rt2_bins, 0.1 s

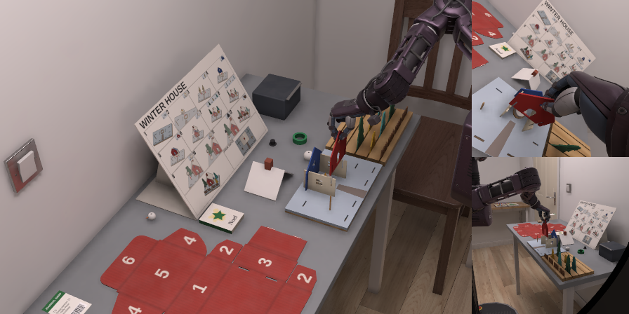R 442 38 186, 10 2 -99, 95 30 10, 0, tips 13 34 104, 20 45 105, 5 45 105, -8 35 47, -18 36 42. Base. Camera -381 1155 1242, 57 -53 -63, -71 -71 -5

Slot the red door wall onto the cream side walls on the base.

0 128 128 126 128 128 128 255 128 128 128 128 128 128 128 128 128 128 128 128 128 128 128 128 128 128
